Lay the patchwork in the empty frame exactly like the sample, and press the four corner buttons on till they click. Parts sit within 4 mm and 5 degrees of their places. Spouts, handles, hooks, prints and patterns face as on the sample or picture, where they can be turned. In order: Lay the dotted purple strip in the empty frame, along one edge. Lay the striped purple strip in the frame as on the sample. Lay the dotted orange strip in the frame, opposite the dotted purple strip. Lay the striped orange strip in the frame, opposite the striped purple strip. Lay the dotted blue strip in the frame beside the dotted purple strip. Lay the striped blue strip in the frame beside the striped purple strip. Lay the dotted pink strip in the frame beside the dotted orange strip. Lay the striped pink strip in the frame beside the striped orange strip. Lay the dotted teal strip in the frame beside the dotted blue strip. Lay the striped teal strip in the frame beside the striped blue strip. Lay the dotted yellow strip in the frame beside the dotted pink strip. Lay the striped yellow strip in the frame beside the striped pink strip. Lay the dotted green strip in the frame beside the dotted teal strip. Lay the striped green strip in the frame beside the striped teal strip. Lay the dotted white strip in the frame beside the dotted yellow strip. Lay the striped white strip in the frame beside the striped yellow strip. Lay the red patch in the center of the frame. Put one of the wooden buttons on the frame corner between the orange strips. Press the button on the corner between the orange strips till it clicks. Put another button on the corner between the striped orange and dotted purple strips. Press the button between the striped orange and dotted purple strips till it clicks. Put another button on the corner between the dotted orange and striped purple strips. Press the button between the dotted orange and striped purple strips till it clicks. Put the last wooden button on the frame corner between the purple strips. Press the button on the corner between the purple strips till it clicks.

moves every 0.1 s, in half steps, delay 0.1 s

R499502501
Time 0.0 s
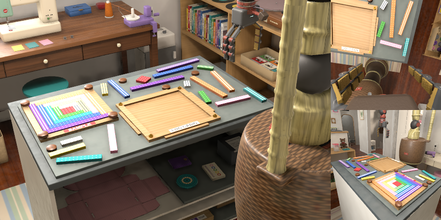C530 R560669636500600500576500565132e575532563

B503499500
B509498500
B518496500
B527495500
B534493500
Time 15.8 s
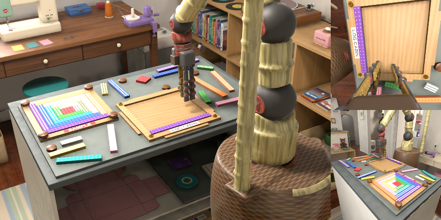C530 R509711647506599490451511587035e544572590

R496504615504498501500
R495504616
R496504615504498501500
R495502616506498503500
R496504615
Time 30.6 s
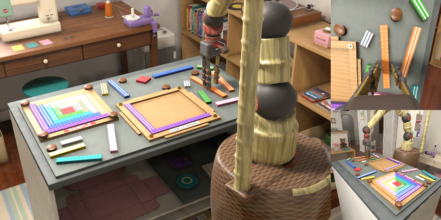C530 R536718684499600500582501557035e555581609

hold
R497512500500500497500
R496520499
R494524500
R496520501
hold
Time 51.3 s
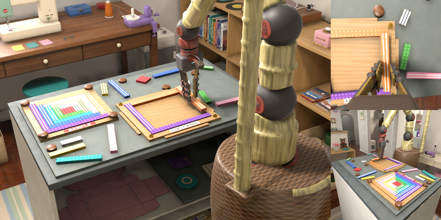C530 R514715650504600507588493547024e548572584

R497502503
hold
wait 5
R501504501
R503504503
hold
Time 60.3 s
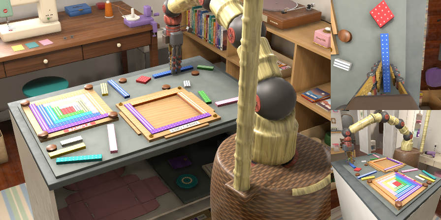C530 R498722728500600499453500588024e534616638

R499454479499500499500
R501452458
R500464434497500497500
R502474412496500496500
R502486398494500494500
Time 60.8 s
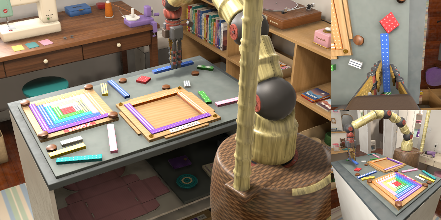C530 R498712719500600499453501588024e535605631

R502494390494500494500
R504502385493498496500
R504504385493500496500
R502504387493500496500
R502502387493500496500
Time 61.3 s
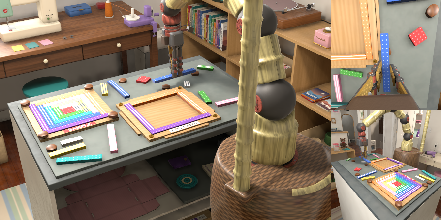C530 R499710691504600496453506588024e536589615

R502502387493500496500
R502504387493500496500
R502504387493500496500
R502504387493500496500
R501502388494500497500
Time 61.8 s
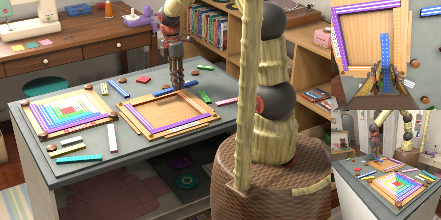C530 R500711661508599492453511588024e538578598

R502502387494500497500
R502502390493500496500
R502504398493500496500
R500508414493500496500
R500516434
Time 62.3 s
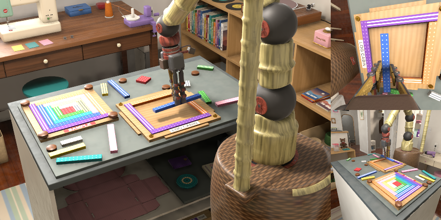C530 R501710632511599488453516587024e541572582

R499524456493500498500
R500526477492500497500
R500522492
hold
hold
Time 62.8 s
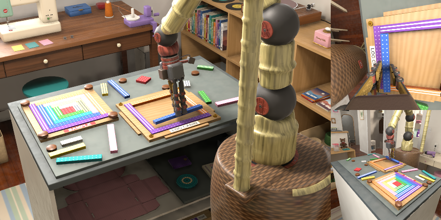C530 R501715621514598484454521586024e540572581

hold
hold
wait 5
R499502504
hold
hold
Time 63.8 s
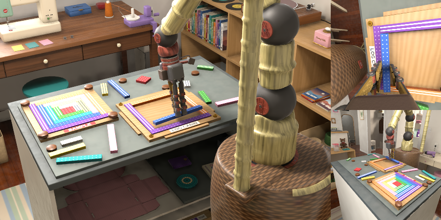C530 R501715621514598484454521586024e539572581

R500504503
hold
R500504503
R500508503499502499500
R499514501496502499500
R494516500
R492516497
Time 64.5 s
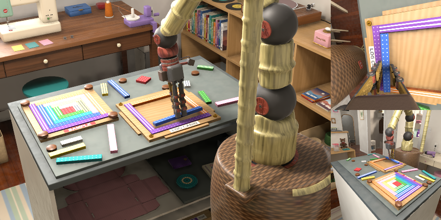C530 R501717621514597482455523586024e538573582

R494518497500500503500
R499518501497500506500
R504516501497500506500
R504512499499500504500
R503508497
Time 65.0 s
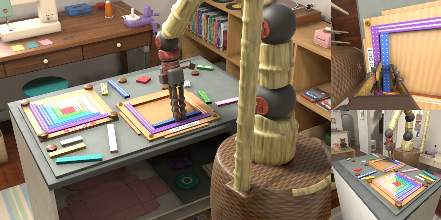C530 R501720620511597481454523586024e537574584

hold
hold
hold
R500502503499500499511
hold
hold
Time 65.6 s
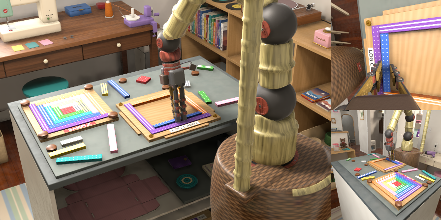C530 R501720620511597480454523586024e538574584

hold
hold
hold
hold
hold
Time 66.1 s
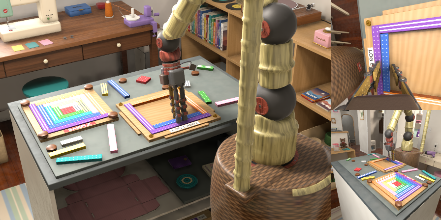C530 R501720620511597480454523586035e538575584

R499492501
R497472506500502500500
R488458514501510501500
R477460528501520501500
R462472542503528503500
R454490553504534501500
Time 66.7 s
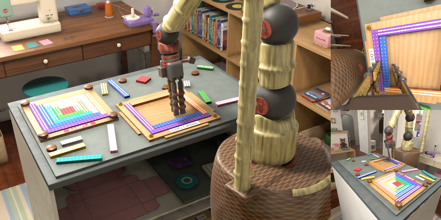C530 R499713622509598481460521589035e540572582

R447500560504538501500
R441504565504540501500
R438502568507540502500
R438504568507540502500
R439502567507540502500
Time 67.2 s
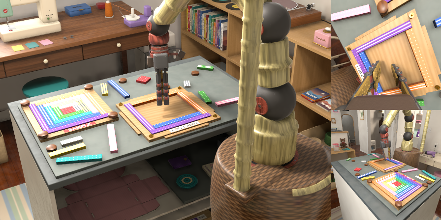C530 R485711638502599483492517598035e534576590

R439504567506540500500
R439504567507538499500
R438504568507538499500
R439502567508540500500
R441502568507540499500
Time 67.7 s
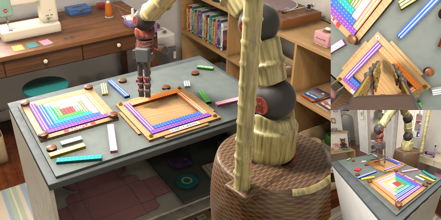C530 R469711655498599488527512596035e526584599

R441502568507540499500
R439504570506540500500
R439504567507540499500
R441504568506540497500
R441506565506540497500
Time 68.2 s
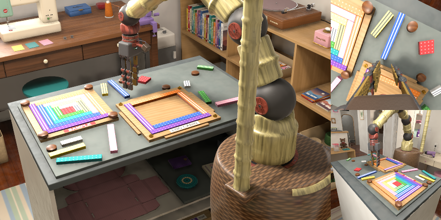C530 R453711672497600495559506580035e516594608

R444510563506538497500
R454520553504536496500
R465528542503532497500
R475532529503524497500
R486530517503514500500
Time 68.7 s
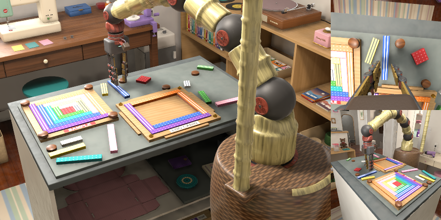C530 R440714686500600499583501556035e507609616

R494524508
hold
hold
hold
hold
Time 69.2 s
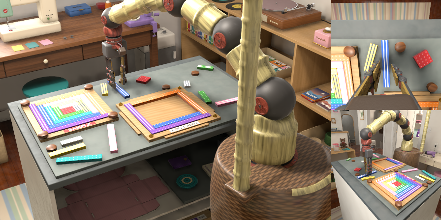C530 R438718688500600500586500551035e505612618

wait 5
R500502500
hold
hold
hold
R501512501
R500520500
R500524500
R500518500
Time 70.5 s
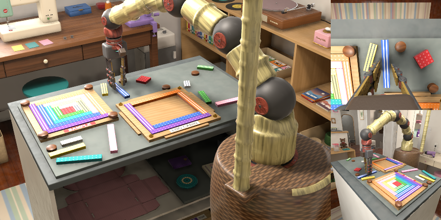C530 R438720688500600500586500551035e505613618

R501512501
hold
hold
hold
R501504501499500499484
hold
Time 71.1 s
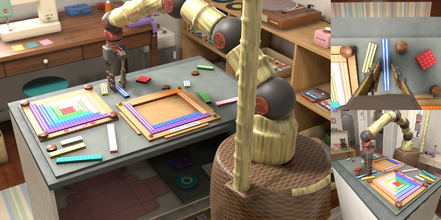C530 R438722688500600500586500551035e504614618

hold
R499500501
hold
hold
hold
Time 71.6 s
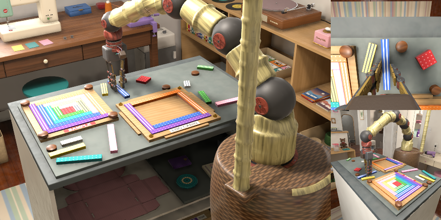C530 R438722688501600499586500551024e504614619

hold
R501504501500500500493
R501504501500500500504
R501492499
R504472496
R510454485500500503500
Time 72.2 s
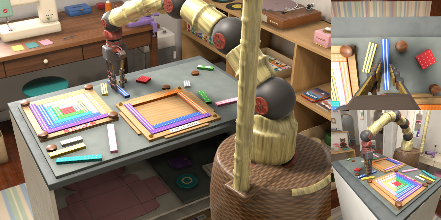C530 R439721688501600500586500551024e504614618

R520454466499502504500
R532464447497502506500
R541476430497502506500
R547486419497500508500
R551494412497500508500
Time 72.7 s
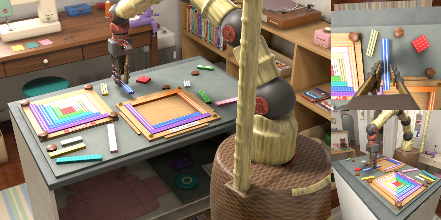C530 R446711675495600499587504550024e512598610

R554500409496502507500
R554502409496502507500
R553504410496500507500
R553504410497500506500
R550504413497502506500
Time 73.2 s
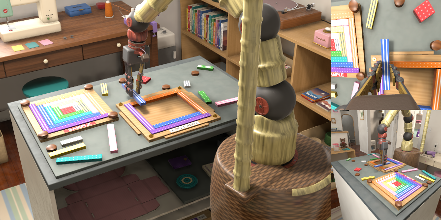C530 R460711651488599498586512549024e525582595

R548502417496502507500
R542508432496500507500
R532516447497500506500
R520524466496500504500
R512526483496500504500
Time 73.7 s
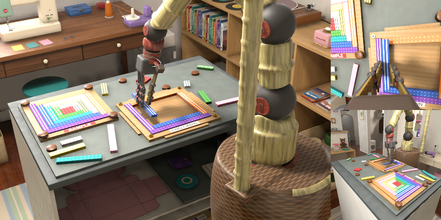C530 R470712632482598496586518548024e536574582

R504522496496500504500
hold
hold
hold
hold
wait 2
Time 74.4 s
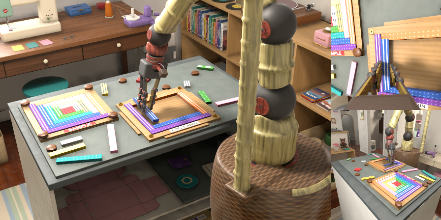C530 R471715631479598494585521548024e536575583

hold
R499510501
R497516500501500501500
R500518497
R503514494500500500500
R503516497496500499500
R500518500493500496500
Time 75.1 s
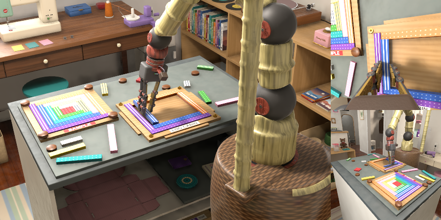C530 R471718630479598495585521548024e536575583

R497518503493500496500
R493514501494500497500
hold
hold
hold
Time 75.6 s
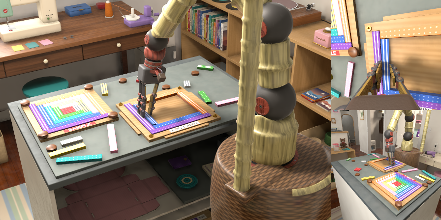C530 R471721630482598490586521547024e532578586

R499504501500500500511
hold
hold
hold
hold
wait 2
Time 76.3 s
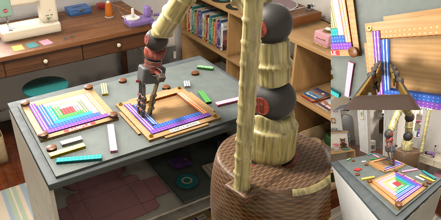C530 R471721630482598490586521547024e532578586

hold
R500502503
hold
R500498503
R499482499
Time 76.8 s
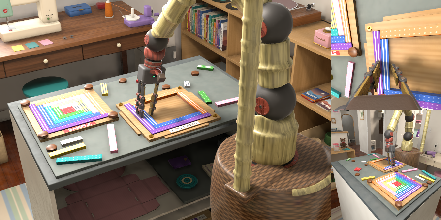C530 R471721630482598490586521547035e533578586

R493462493501502499500
R479456476503508497500
R465464458503512494500
R450480440502516490500
R441494430503518489500
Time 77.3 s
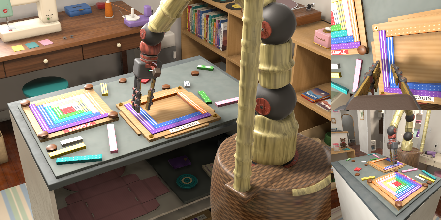C530 R467712624483598493588518543035e534573580

R435504418503518489500
R432504415503518489500
R434506420503520489500
R441514427503520489500
R453522440500518492500
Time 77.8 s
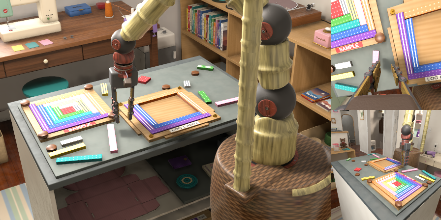C530 R450711604494600499596506528035e524574571

R465530455499514493500
R481532477499510496500
R490528490
R496516499
hold
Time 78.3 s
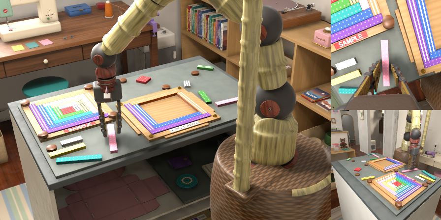C530 R442718593500600500598500517035e514579568

hold
hold
hold
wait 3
R501512504499500499500
R501520507
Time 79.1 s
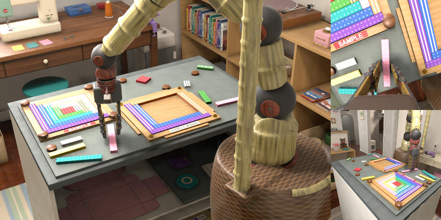C530 R442718593499600500598501517035e514579568

R500524506
R500520503
hold
hold
hold
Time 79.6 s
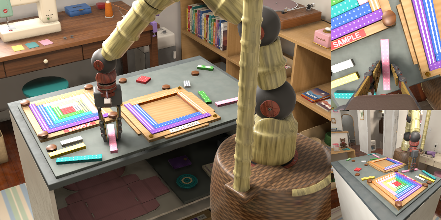C530 R442722593500600500598500517035e512581569

hold
R500504503500500500484
hold
hold
R500502503
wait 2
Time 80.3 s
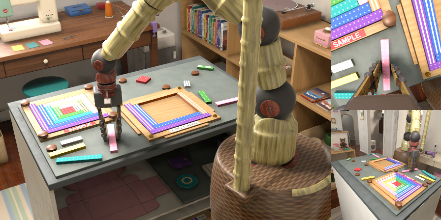C530 R442722593500600500598500517028e512581569

hold
hold
R501498504500500500493
R503480506500502500504
R505462511500506500500
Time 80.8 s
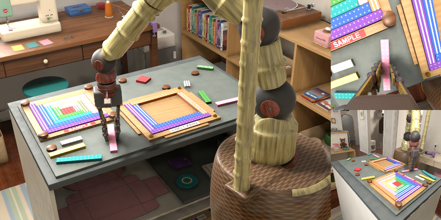C530 R442722593500600500598500517024e512581569

R512454524499514501500
R523458539497524503500
R533468554499532504500
R541482566499538504500
R547494572500540506500
